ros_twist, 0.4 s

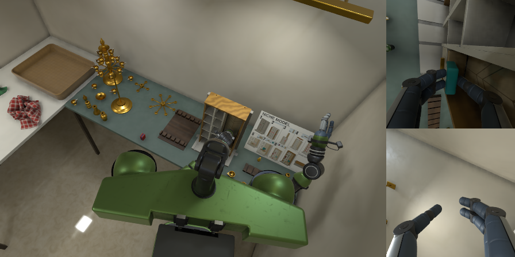R 499 -526 1446, 91 -38 16, -5 -51 -86, 33, tips 0 -25 145, 12 24 147, -12 24 147. L 607 -149 960, 25 -8 -97, 91 -33 26, 16, tips 0 18 145, 12 -15 146, -12 -15 146. Base. Camera -217 35 2276, 56 2 -83, 14 -99 6

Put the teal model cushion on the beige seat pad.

right_twist: {linear: {x: 0.001, y: 0.000, z: 0.000}, angular: {x: 0.00, y: 0.00, z: 0.00}}
right_gripper: {position: 0.033}
right_thumb: {thumb_x: 0.000, thumb_y: 0.000, thumb_z: 0.000}
right_index: {index_x: 0.000, index_y: 0.000, index_z: 0.000}
right_middle: {middle_x: 0.000, middle_y: 0.000, middle_z: 0.000}
left_twist: {linear: {x: 0.016, y: -0.002, z: -0.013}, angular: {x: 0.03, y: 0.06, z: 0.02}}
left_gripper: {position: 0.001}
left_thumb: {thumb_x: 0.000, thumb_y: 0.000, thumb_z: 0.000}
left_index: {index_x: 0.000, index_y: 0.000, index_z: 0.000}
left_middle: {middle_x: 0.000, middle_y: 0.000, middle_z: 0.000}
cmd_vel: {linear: {x: 0.000, y: 0.000}, angular: {z: 0.000}}
